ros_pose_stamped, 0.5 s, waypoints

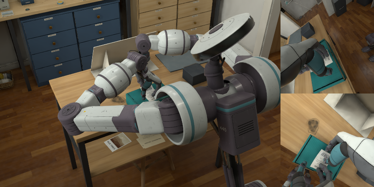R 635 41 971, -67 -4 -74, 74 5 -67, 15, tips 21 40 153, 30 76 155, 6 76 154. L 552 61 958, -1 23 -97, -8 97 23, 52, tips 21 -22 153, 30 -94 155, 6 -94 154. Base. Camera -710 718 2101, 71 -34 -62, -45 -89 -2
right_pose: {position: {x: 0.6349, y: 0.0407, z: 0.9705}, orientation: {x: -0.638, y: -0.681, z: 0.261, w: 0.246}}
right_gripper: {position: 0.0154}
right_thumb: {thumb_x: 0.0213, thumb_y: 0.0400, thumb_z: 0.1528}
right_index: {index_x: 0.0299, index_y: 0.0761, index_z: 0.1548}
right_middle: {middle_x: 0.0056, middle_y: 0.0755, middle_z: 0.1545}
left_pose: {position: {x: 0.5522, y: 0.0614, z: 0.9584}, orientation: {x: 0.040, y: -0.992, z: -0.115, w: 0.003}}
left_gripper: {position: 0.0521}
left_thumb: {thumb_x: 0.0215, thumb_y: -0.0215, thumb_z: 0.1532}
left_index: {index_x: 0.0297, index_y: -0.0936, index_z: 0.1546}
left_middle: {middle_x: 0.0058, middle_y: -0.0944, middle_z: 0.1544}
base: {forward: 0.0000, left: 0.0000, turn_left: 0.000}

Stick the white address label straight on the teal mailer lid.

right_pose: {position: {x: 0.6653, y: 0.0429, z: 0.9719}, orientation: {x: -0.638, y: -0.681, z: 0.261, w: 0.247}}
right_gripper: {position: 0.0152}
right_thumb: {thumb_x: 0.0213, thumb_y: 0.0402, thumb_z: 0.1528}
right_index: {index_x: 0.0299, index_y: 0.0768, index_z: 0.1547}
right_middle: {middle_x: 0.0066, middle_y: 0.0755, middle_z: 0.1545}
left_pose: {position: {x: 0.5523, y: 0.0617, z: 0.9543}, orientation: {x: 0.039, y: -0.992, z: -0.121, w: 0.004}}
left_gripper: {position: 0.0564}
left_thumb: {thumb_x: 0.0216, thumb_y: -0.0214, thumb_z: 0.1532}
left_index: {index_x: 0.0306, index_y: -0.0986, index_z: 0.1556}
left_middle: {middle_x: 0.0057, middle_y: -0.0987, middle_z: 0.1554}
